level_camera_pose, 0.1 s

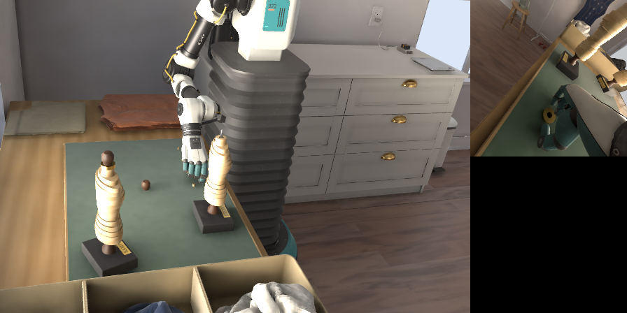R -30 814 1338, 1 100 0, 30 0 -96, 27, tips 16 18 106, 16 75 107, 7 44 75, -10 40 66, -21 39 60. Base. Camera 822, 5 47 88, 99 -11 0
R492703585501600500530500404027t500500500i500500500m500500500r500500500l500500500 B500500500

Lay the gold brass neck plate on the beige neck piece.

R492704585500600500529500404024t501504500i501496500r499500500
